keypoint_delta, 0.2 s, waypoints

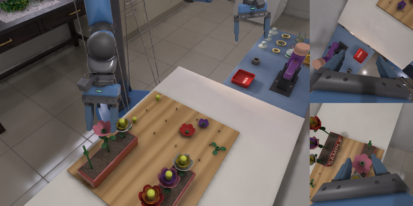R -150 521 423, -5 85 -53, -99 1 11, 58. L 374 458 824, 18 95 -25, -96 23 19, 94. Base. Camera 711, 0 71 71, 100 0 0

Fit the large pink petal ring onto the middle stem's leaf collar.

R500501500496500501505500500 L500500500 B500500500
